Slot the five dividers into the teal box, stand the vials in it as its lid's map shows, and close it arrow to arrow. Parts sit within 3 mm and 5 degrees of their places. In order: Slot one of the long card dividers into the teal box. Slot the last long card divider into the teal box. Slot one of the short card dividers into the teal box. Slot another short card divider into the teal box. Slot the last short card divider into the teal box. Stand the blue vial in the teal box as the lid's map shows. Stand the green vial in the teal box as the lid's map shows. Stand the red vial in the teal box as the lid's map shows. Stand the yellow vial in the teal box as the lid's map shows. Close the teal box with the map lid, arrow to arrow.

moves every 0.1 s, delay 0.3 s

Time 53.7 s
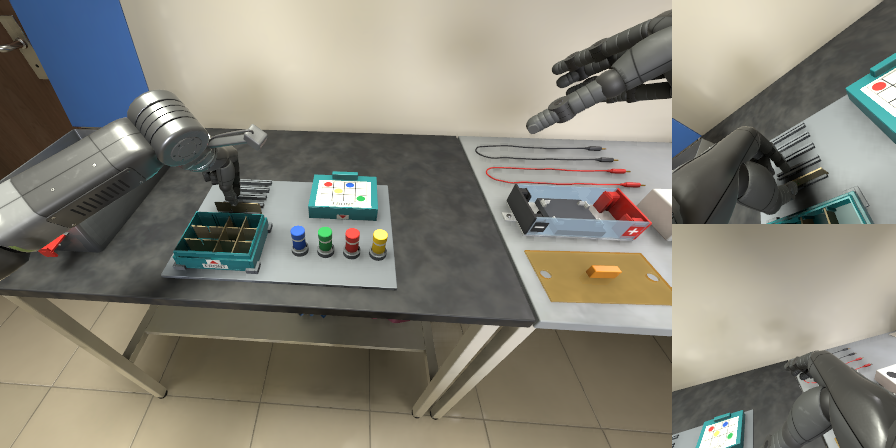C546 R557532326446567550558487580096t515488623i521606624m504606625r487607622l472604602e630544251 L450595362500600500506500400005t515468624i515440625m506456574r490459566l479461560e394564284

L500513499500500501500
L500512499
hold
L500502499
hold
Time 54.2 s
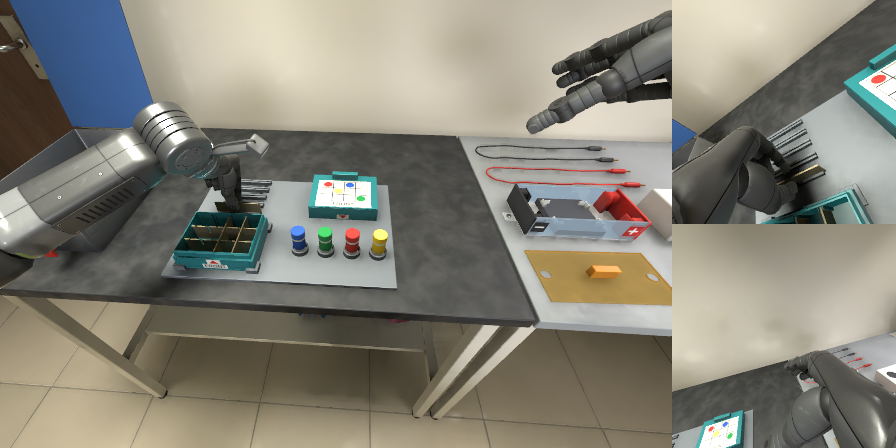C546 R557532326446567550558487580096t515488623i521606624m504606625r487607622l472604602e630544251 L450600362500600500506500400005t515468624i515440625m506456574r490459566l479461560e395566284

hold
Lt500495500i501505500
L499499499
Lt500495500i501505500
Lt500496500i500505500
Lt500496500i500505500
Lt500495500
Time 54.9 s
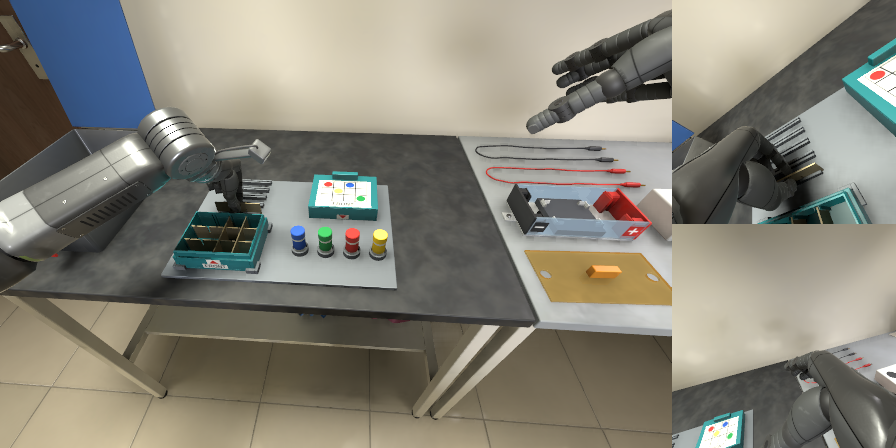C546 R557532326446567550558487580096t515488623i521606624m504606625r487607622l472604602e630544251 L450601362500600500506500400000t515463624i516444626m506456574r490459566l479461560e394567284

L500496499t500497499i500504499
L500491499t501493497i502508497m500500498r500500498l500500498
L500482499t501492496i502509496m500500497r500500497
L499472499t501490497i502510497m500500497r500500497l501500497e501486503
L499470499m500500497r500500497e501484503
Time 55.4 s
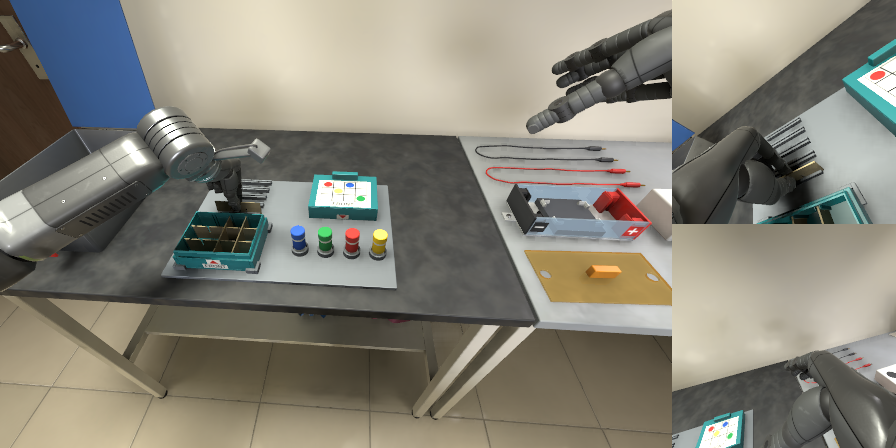C546 R557532326446567550558487580096t515488623i521606624m504606625r487607622l472604602e630544251 L450600362500600500506500400000t515461625i517448626m506456574r490459565l479461559e395566284

L500475499m500500497r500500497l501499498
L500486499m500500497r500500497l500500498
hold
L499498499m500500497r500500497l500500498
hold
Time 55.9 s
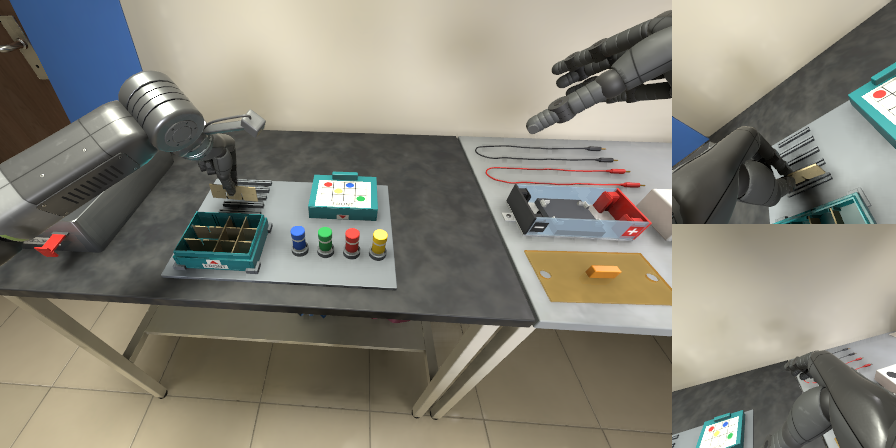C546 R557532326446567550558487580096t515488623i521606624m504606625r487607622l472604602e630544252 L450589362500600500506500400000t515461625i518449626m506456568r490460561l479460555e395561285

Li500508497m500500497r500499497l500499498
hold
L499499497500504500500t502489496m500499498l500499498
L498499495501509499500i501507498r499499499
L496499490502518499500
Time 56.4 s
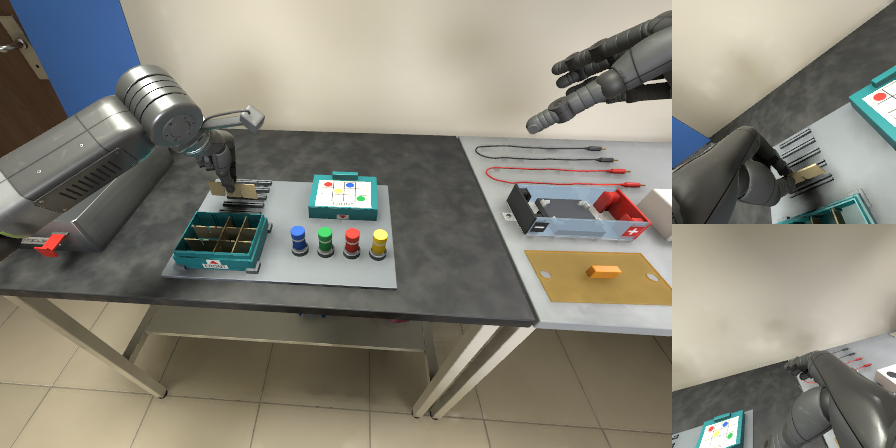C546 R557532326446567550558487580096t515488623i521606624m504606625r487607622l472604602e630544251 L450588362500600500506500400000t515461625i517450625m506456564r490459557l479460552e395560285

L494499486502525499500
L492499482502531499500
L492499481502533499500
L492499481503534499500
L492499482503535499500
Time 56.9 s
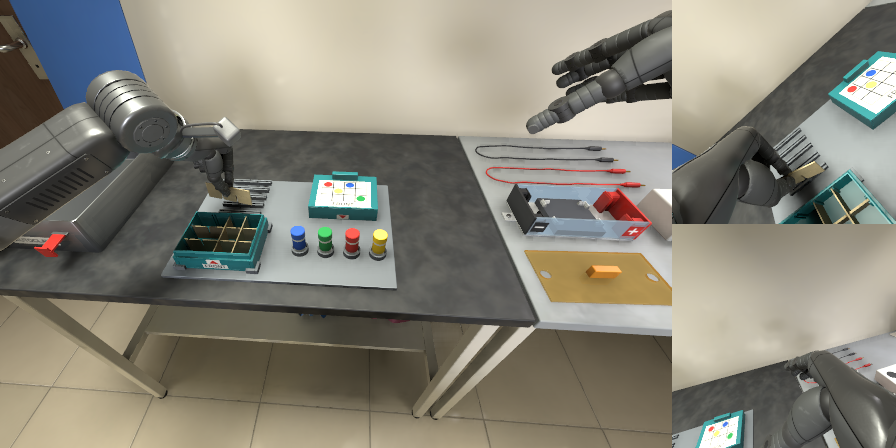C546 R557532326446567550558487580096t515488623i521606624m504606625r487607622l472604602e630544251 L448588357501600502474502404000t515461624i517448626m506455563r490458556l478459551e388562279

L491499482503535499500
L492499482503535499500
L492499481503535499500e495502494
L492500481503535500500
L492499482503533500500
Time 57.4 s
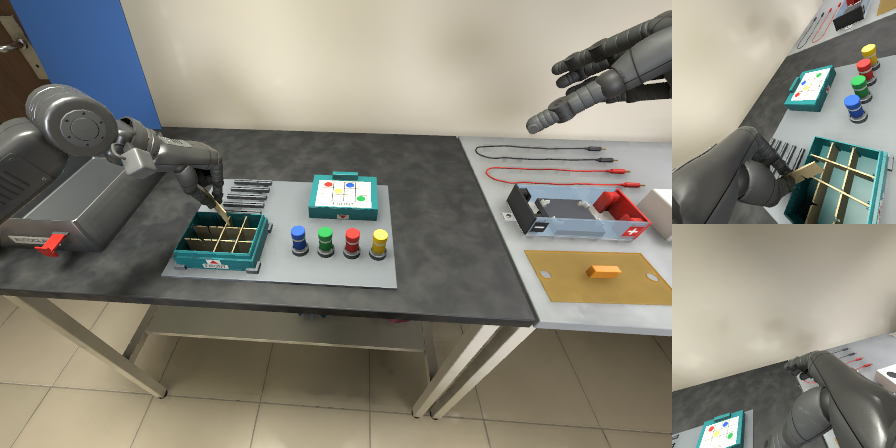C546 R558532326446567550558487580096t515488623i521606624m504606625r487607622l472604602e630544252 L445588349505600506425507434000t515461624i517448626m506455563r490458556l478459551e381565271

L494499484502531499500
L495499488501524500500
L497499492501516500500
L499499495
L499499497500503500500
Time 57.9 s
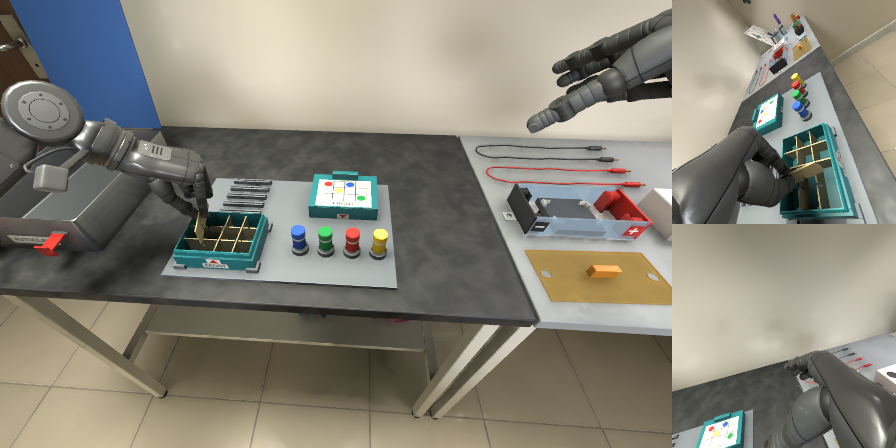C546 R557532326446567550558487580096t515488623i521606624m504606625r487607622l472604602e630544252 L441588341509599506402510481000t515461624i517448626m506455563r490458556l478459551e381566271

hold
hold
hold
L501499499500501500500
L501500499500503499500
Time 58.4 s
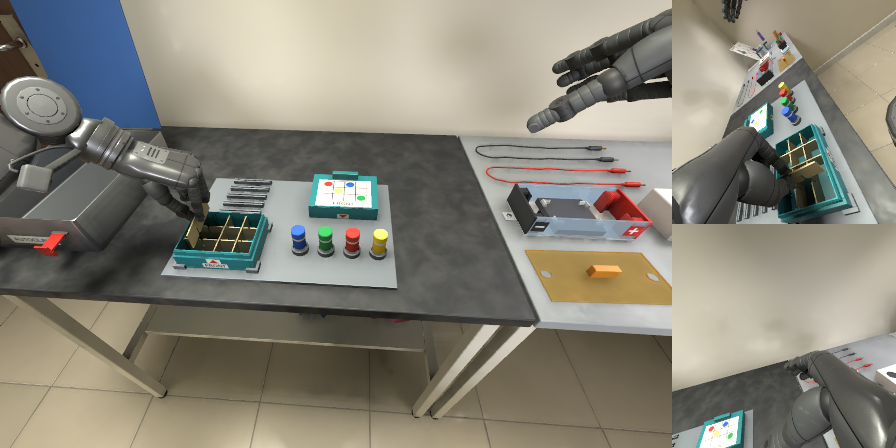C546 R557532326446567550558487580096t515488623i521606624m504606625r487607622l472604602e630544252 L441588340509599506401510488000t515461624i517448626m506455563r490458556l478459551e382567271

L500500499500505499500
L500500500500505499500
L500499500
hold
hold
L499499498
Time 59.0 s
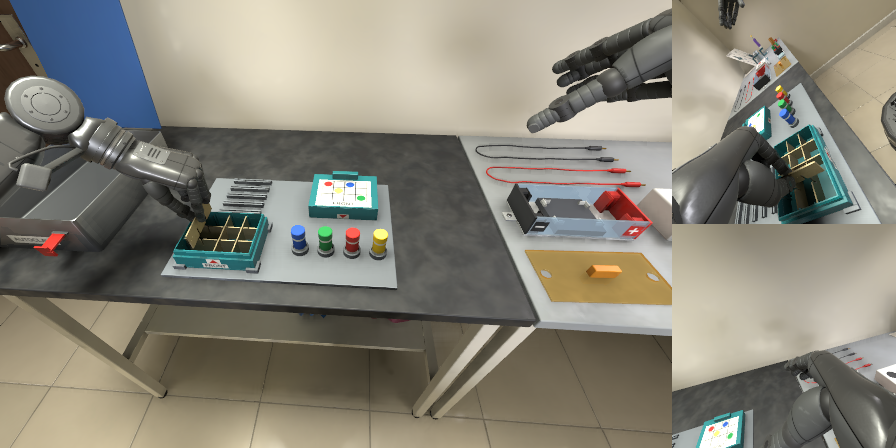C546 R558532326446567550558487580096t515488623i521606624m504606625r487607622l472604602e630544252 L441589340511599505401511494000t515461624i517448626m506455563r490458556l478459551e383567273

L499500498500501500500
L499502498
L500503499
L500503498
hold
L500501498498500500500
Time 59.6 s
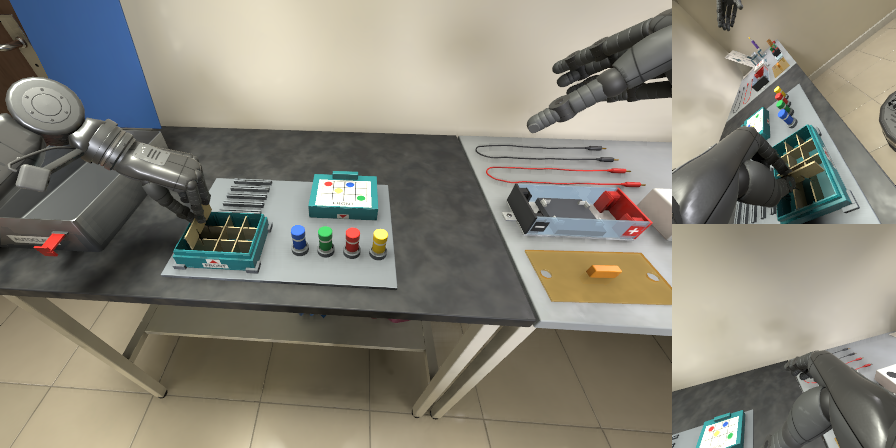C546 R557532326446567550558487580096t515488623i521606624m504606625r487607622l472604602e630544252 L441590340511599505401511495000t515461624i517448626m506455563r490458556l478459551e383567272

L500502500496500500500
L500505501495500500500
L500506502
L500505500498500500500
hold
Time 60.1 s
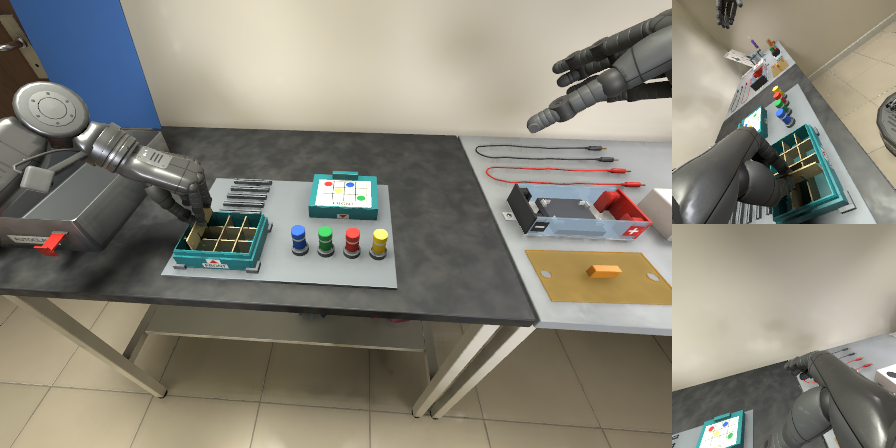C546 R558532326446567550558487580096t515488623i521606624m504606625r487607622l472604602e630544252 L441591340511599501401511494000t515460624i517448626m506455563r490458556l478459551e384568273

hold
hold
L500502499
L500506499
L500511499
L500513499
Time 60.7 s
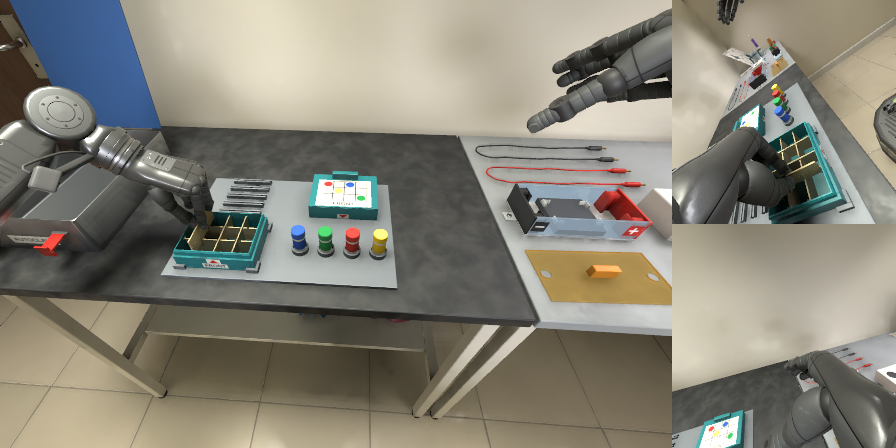C546 R557532326446567550558487580096t515488623i521606624m504606625r487607622l472604602e630544251 L441593340511599499401511494000t515460624i517448626m506455563r490458556l478459551e384569274

L500515498e499503498
L500515499t504491498r500499499l500499500
L500511499
hold
hold
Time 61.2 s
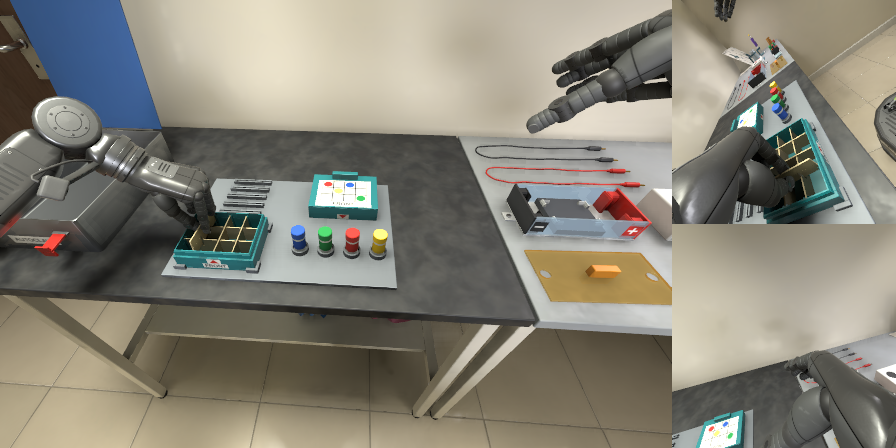C546 R557532326446567550558487580096t515488623i521606624m504606625r487607622l472604602e630544252 L441597340511599500401511494000t514460624i516448626m506455563r490458556l478459551e384570273

L500502499t502493498i501507498
L500500499t501498499i501502499
L500499499t500501500i500499500
Lt500501500
Lt500501500i499497500
L499499499t500502499i499496500
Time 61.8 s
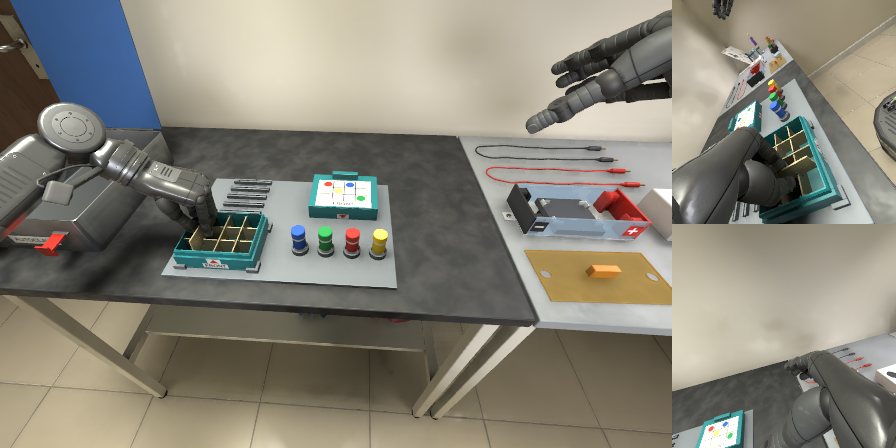C546 R557532326446567550558487580096t515488623i521606624m504606625r487607622l472604602e630544252 L441598340511599499401511494000t515462625i517448626m506455563r490457556l478458551e384570273

L499495499t501505500i499491500m500500502r500501502l500501501
L500491500t500507499i498486499m500501505l500500503
L500488500t500504500i499491498m500502507r500502506l500501504
L501489499t500501500i500497500m500500504r500501504l501502506
L500492499t500499500m500499504r500502504
Lm500499503r500500505l501500502
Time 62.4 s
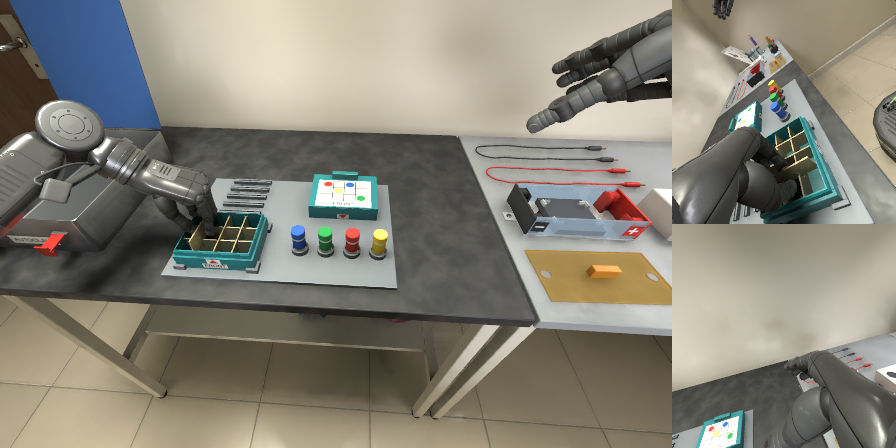C546 R557532326446567550558487580096t515488623i521606624m504606625r487607622l472604602e630544252 L441596340511599499401511494007t515469624i515437625m506457568r490459559l478459554e384569274

Lt500499500i500502500m500501503l500500502
Lm500500502r500500502
Lm500500502r500500501
Lt500496500i500505500l501501501
Li500505500
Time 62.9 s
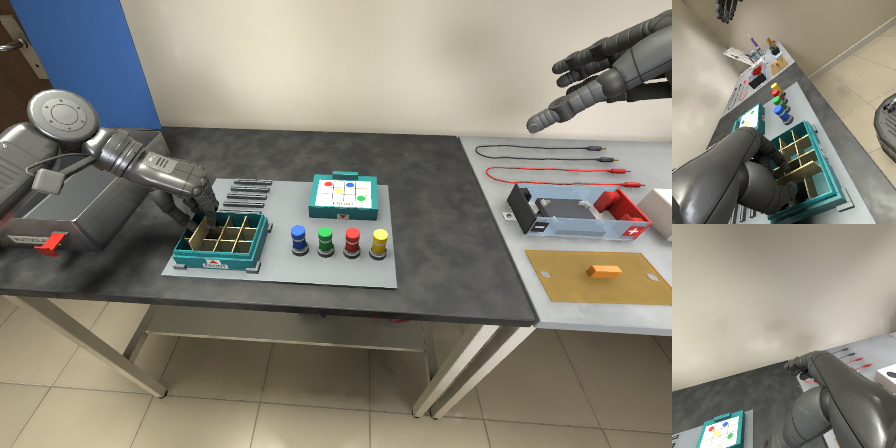C546 R557532326446567550558487580096t515488623i521606624m504606625r487607622l472604602e630544252 L441594340511599499401511494005t515467624i516439626m506457573r490460565l478460559e384568274

Lt500496500i501506500
Lt500496500i501506500
Lt500496500i501505499
Lt500496500
L500498499501500500500t500498499i500503499
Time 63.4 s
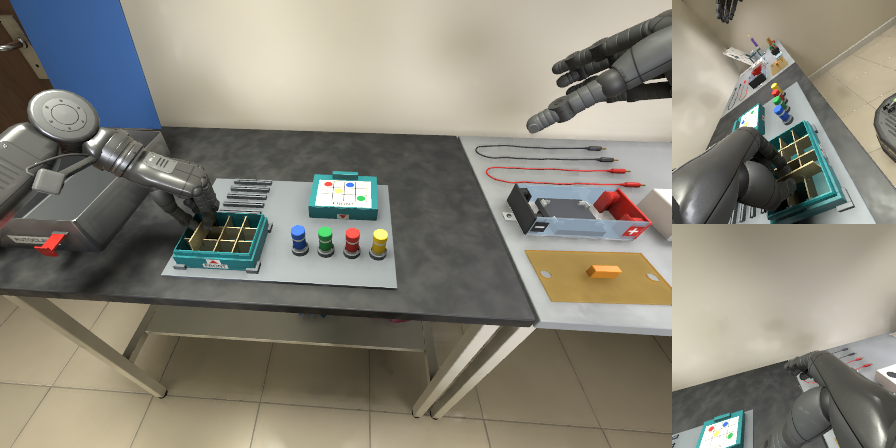C546 R558532326446567550558487580096t515488623i521606624m504606625r487607622l472604602e630544252 L441594340511599499401511494000t515462624i516446626m506456574r490460566l479461560e384568274

L500498498502499499500t500494498i501508498m500500498r500500499l500499498
L500497498504499499500t501492497i502511497m500500497r500500497l501500497
L500497498504500499500m500500497l501500497
L499497498503500500500t501491497m500500497r500500497l501500497
Lm500500497r500500497
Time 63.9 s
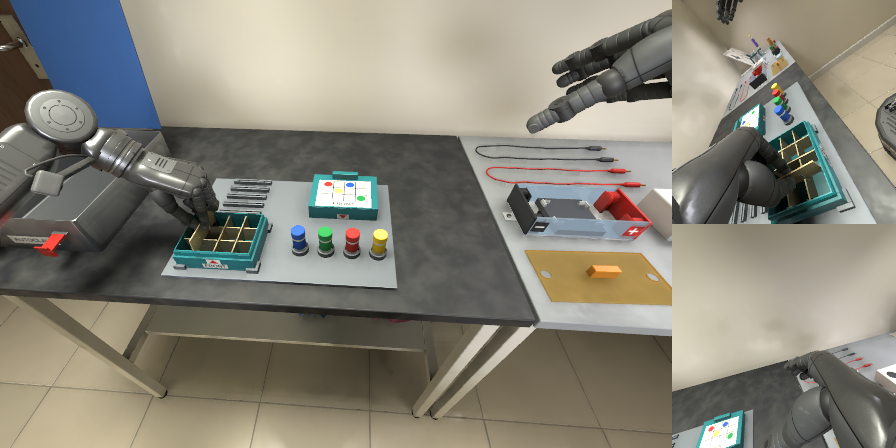C546 R557532326446567550558487580096t515488623i521606624m504606625r487607622l472604602e630544251 L441593340512599502401512494000t515461624i517449626m506456573r490460565l479461558e383569273

Lm500500497r500500497l500500498
Lm500500497r500500497l500500498
hold
Lm500500497r500499497l500499498
hold
L501499500m500500497l500499498
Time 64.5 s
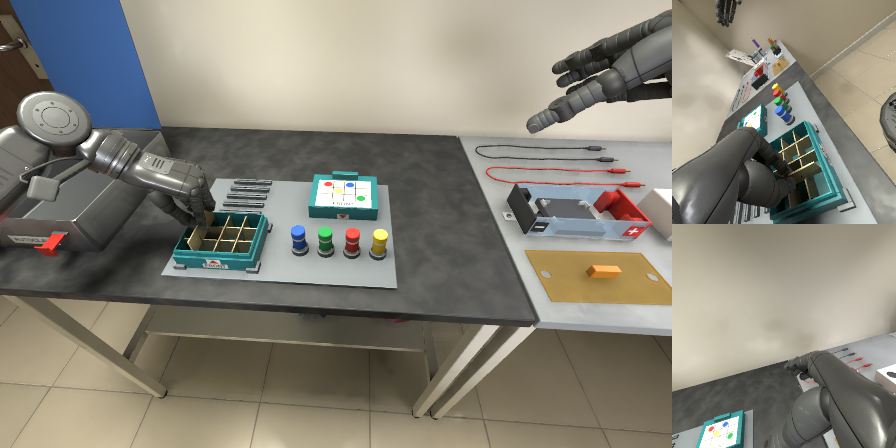C546 R557532326446567550558487580096t515488623i521606624m504606625r487607622l472604602e630544252 L441593340512599504401512494000t515461624i518449626m506456566r490460559l479460553e382569272

L501500500
L500501500m500499498r500499499l500499499
L500502499
L500503498501500500500
Lr499498499
hold
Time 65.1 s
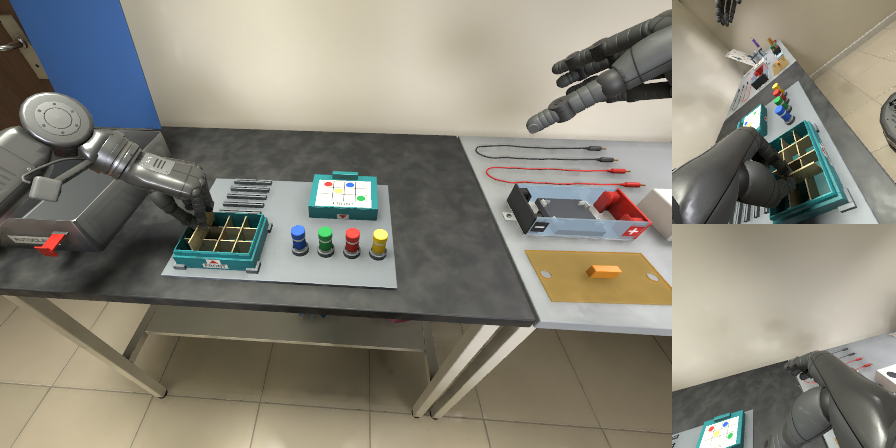C546 R557532326446567550558487580096t515488623i521606624m504606625r487607622l472604602e630544252 L441594340512599504401512494000t515461624i518449626m506455563r490459557l478459551e383569272

L500499499
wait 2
L500504499
L500509499
L500512499501500500500
L500511499t502490497i500508497
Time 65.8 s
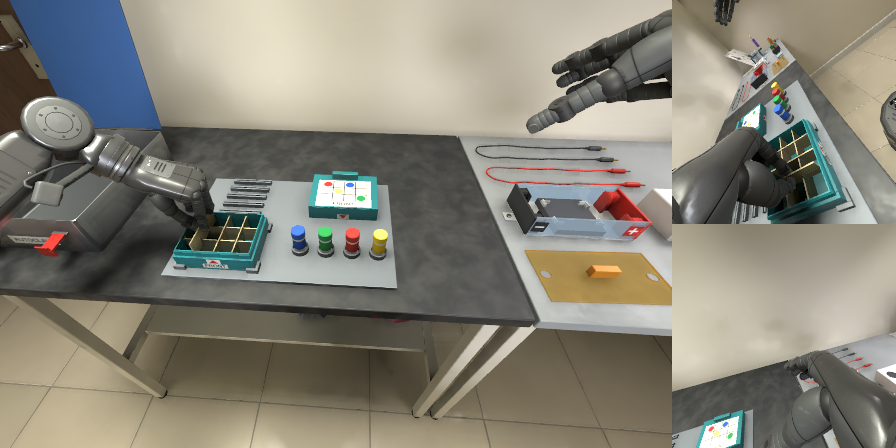C546 R557532326446567550558487580096t515488623i521606624m504606625r487607622l472604602e630544252 L441595340512599505401512494000t515461624i518449626m506455563r490457556l478459551e382570271

L500506499
hold
hold
Lt502492498i501505499
Lt500497499i500502499
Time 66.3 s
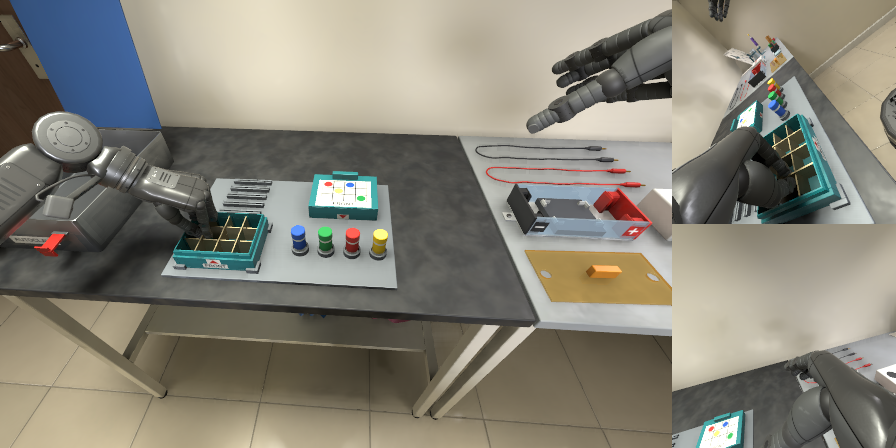C546 R557532326446567550558487580096t515488623i521606624m504606625r487607622l472604602e630544252 L441599340512599506401512494000t515462624i517450625m506455563r490457556l478459551e382571270

L500500500t500501500i500499500
Lt500502500
Lt500502500i500499500
L500499499t500503500i499498501
Lt500505500i499494501m500500502r500501501l500501501
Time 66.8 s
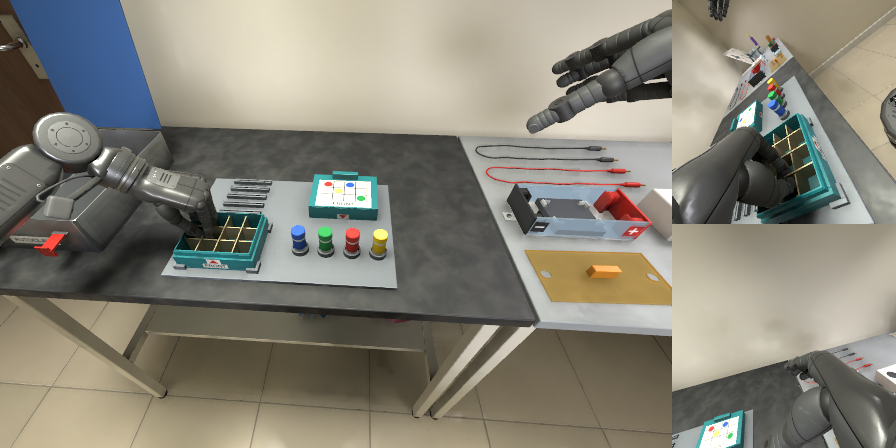C546 R557532326446567550558487580096t515488623i521606624m504606625r487607622l472604602e630544252 L441600340512599506401512494000t515463625i517448626m506455563r490457556l478459551e382572270

Lt500506500i499491500r500501502l501502503
Lt500503500m500501507r500502506l501502505
Li500496500m500501504r500501504
Lt500502500i500499500m500501506
Lm500500505r500502503l500500502
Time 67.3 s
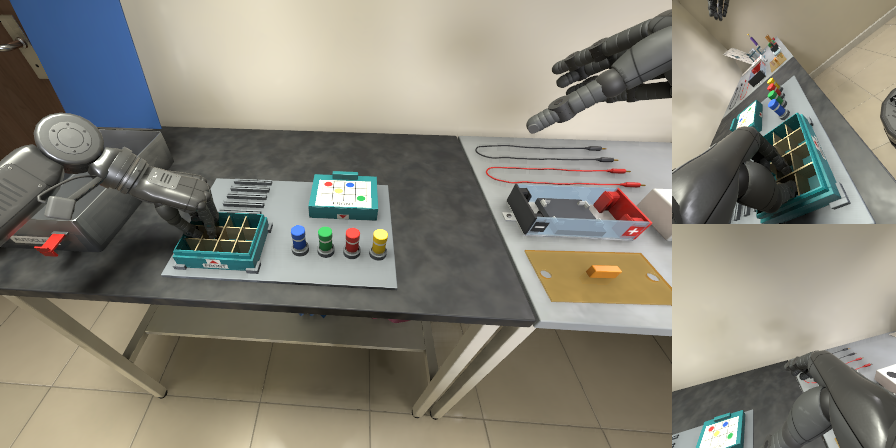C546 R557532326446567550558487580096t515488623i521606624m504606625r487607622l472604602e630544252 L441600340512599506401512494004t515468624i516441626m506455565r490458558l478460553e382572270

Lm500500505
L500499499r500501503l500500502
L501499499t500503501
Ll501500502
L501498499t500503500r500499501
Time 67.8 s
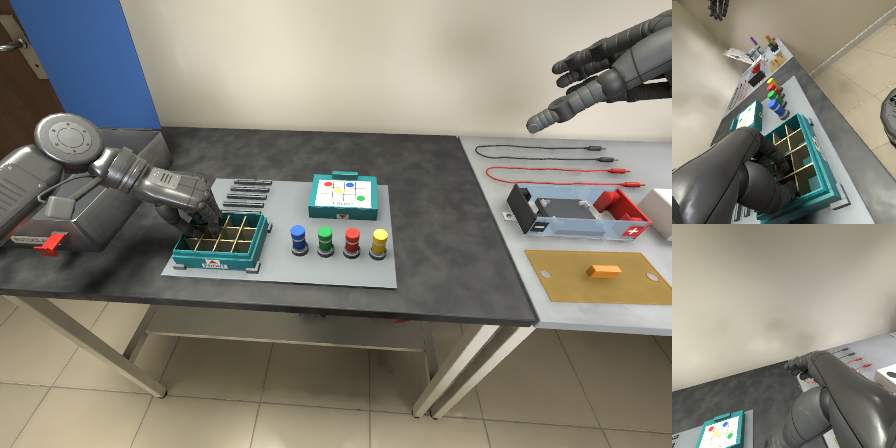C546 R557532326446567550558487580096t515488623i521606624m504606625r487607622l472604602e630544252 L441600340512599506401512494005t515467624i516439626m507456574r490461564l478461557e382572270

L500491499r500499501
L500483499r500499501
L500478499t500499500
L500479499t500497500
L500486499t500497500
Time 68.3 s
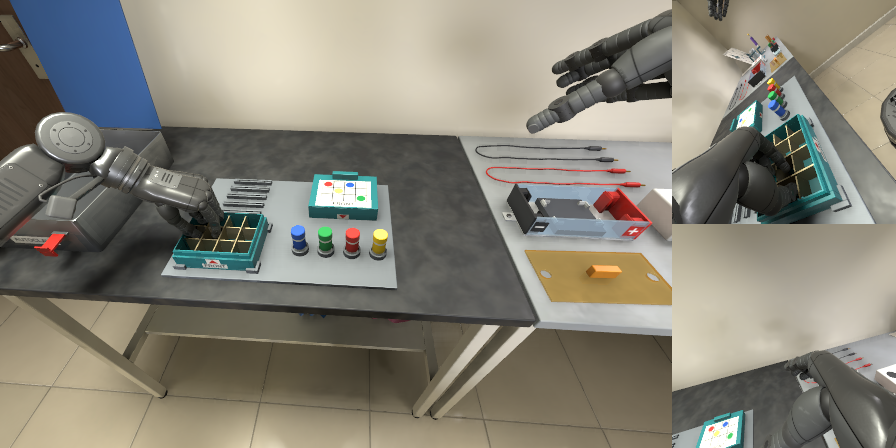C546 R557532326446567550558487580096t515488623i521606624m504606625r487607622l472604602e630544252 L442598340512599506401512494008t515470624i516439626m507456574r490460566l479461560e382571271

L500493499
hold
hold
hold
L506496498501498500500t500505500i499495499e499495500
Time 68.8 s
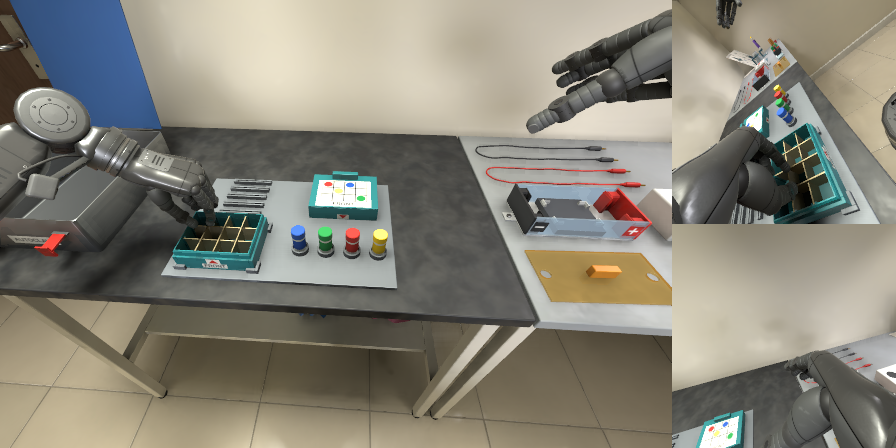C546 R557532326446567550558487580096t515488623i521606624m504606625r487607622l472604602e630544252 L442591340512599506401512494005t515468624i516439626m507456574r490460566l479461560e383569272

L515493498502494502500t500509500i499491499
L532492496505488504500
L548495494507481506500
L560497493508477507500
L565498493509475508500
L564499494509476507500
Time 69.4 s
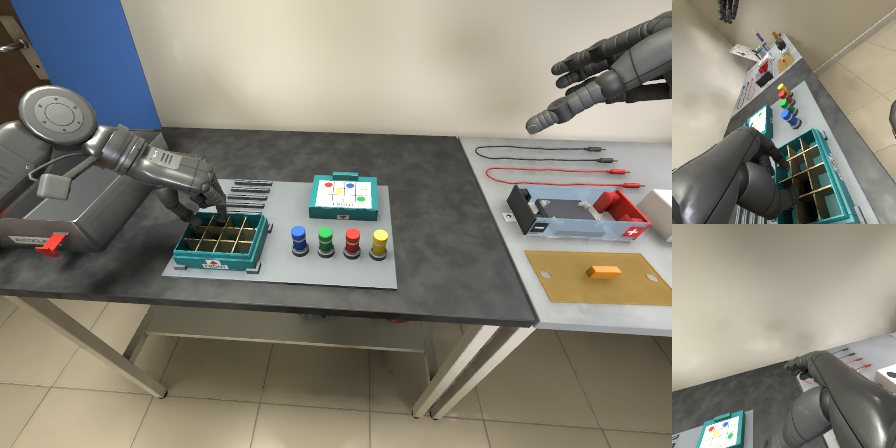C546 R558532326446567550558487580096t515488623i521606624m504606625r487607622l472604602e630544252 L450590340507599511402509484017t515476624i515431625m507456574r490460566l479461560e383567272

L559499494509477506500
L545498495508482504500
L530498497506487503500
L513498498503493501500e513495510
L504499499
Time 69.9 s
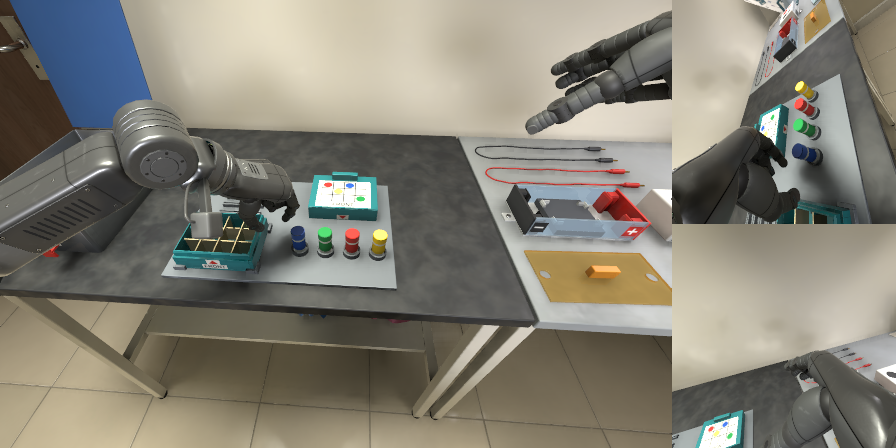C546 R557533326446567550558487580096t515488623i521606624m504606625r487607622l472604602e630544252 L479590337488596524415502448018t515476624i515430625m507456574r490460566l479461560e396565286

hold
hold
hold
L498504499
L498510499499500501500
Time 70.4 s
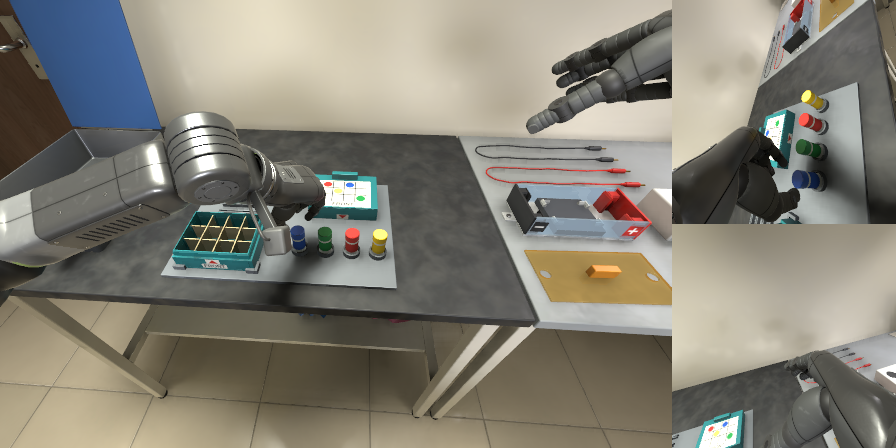C546 R557532326446567550558487580096t515488623i521606624m504606625r487607622l472604602e630544252 L484589337484595526419503441018t515476624i515430625m507456574r490460566l479461560e399563288

L498513499
L499512499
L499507499
hold
hold
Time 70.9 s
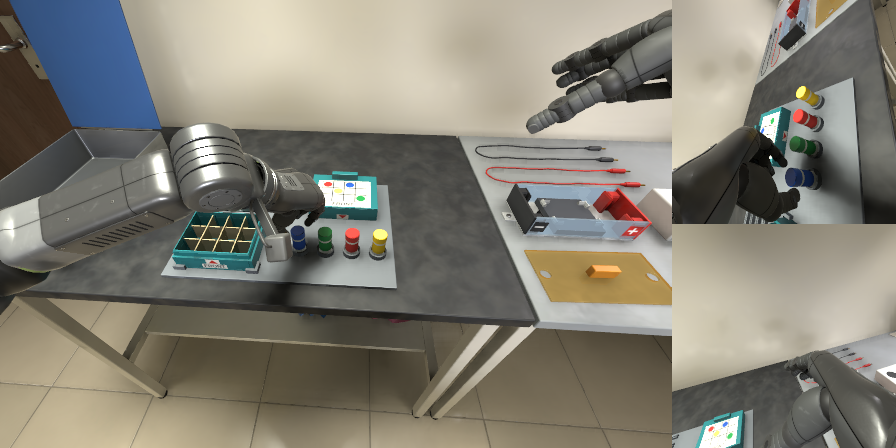C546 R557532326446567550558487580096t515488623i521606624m504606625r487607622l472604602e630544252 L484594337483595525419502441018t515476624i515430625m507456574r490460566l479461560e399565287

Lt500497500i500501500
Lt500495500i500503500
hold
Lt500496500i500503500
Lt500496500i500503500
Li500504500
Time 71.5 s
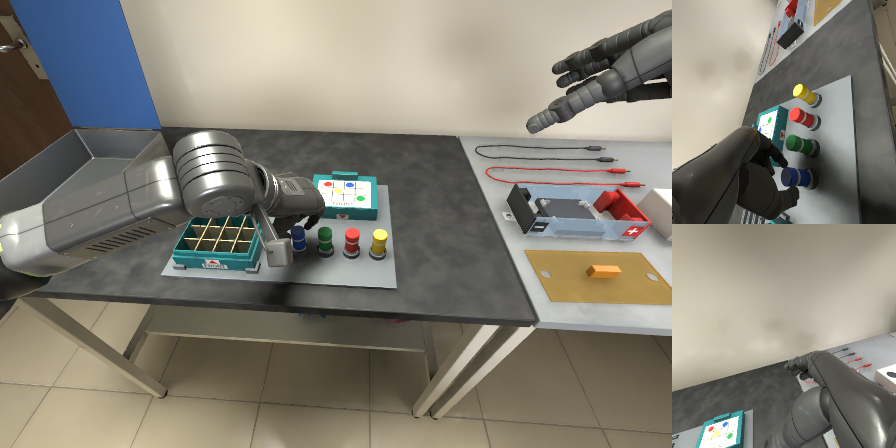C546 R557532326446567550558487580096t515488623i521606624m504606625r487607622l472604602e630544252 L484594337483595525419502441013t515472624i515432625m507456574r490460566l479461560e399566287

Lt500499500i500501500
Lt500495499i501505499m500500499r500500499l500500499
Lt501491497i502509497m500500497r500500497l500500497
Lt501490497i502510497l501500497
Lt500489497i501511497m500500497r500500497
